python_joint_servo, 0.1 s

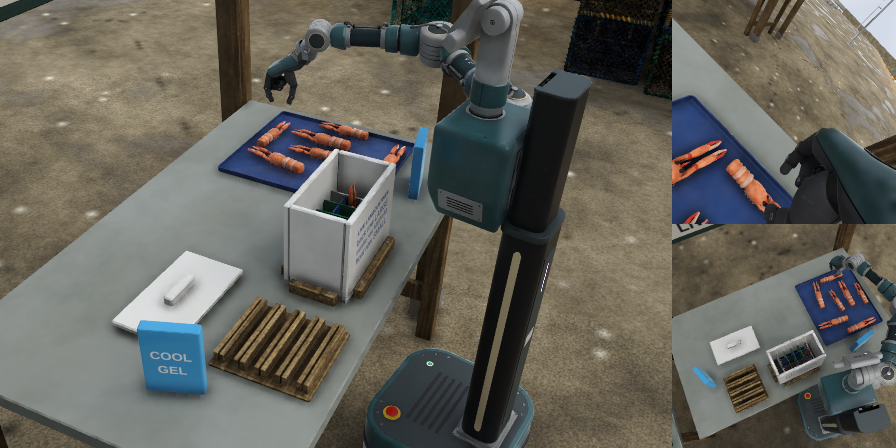R joints 97 38 -101 63 95 -49 4, 734 -196 144, 1 0 -100, 93 36 0, 22, tips 15 21 124, 15 73 126, 6 43 74, -10 40 66, -21 39 59. Torso joints 553. Base. Camera -419 1312 1063, 43 -69 -58, -83 -55 4
arm.servo_j([1.702, 0.662, -1.767, 1.101, 1.664, -0.864, 0.068])
arm.gripper.move(0.022)
arm.move_thumb(0.015, 0.021, 0.124)
arm.move_index(0.015, 0.073, 0.126)
arm.move_middle(0.006, 0.043, 0.074)
arm.move_ring(-0.010, 0.040, 0.066)
arm.move_little(-0.021, 0.039, 0.059)
torso.move(0.553)
base.move(0.000, 0.000, 0.000)

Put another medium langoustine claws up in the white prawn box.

arm.servo_j([1.626, 0.605, -1.766, 0.900, 1.643, -0.821, 0.115])
arm.move_middle(0.006, 0.043, 0.073)
arm.move_little(-0.021, 0.039, 0.060)
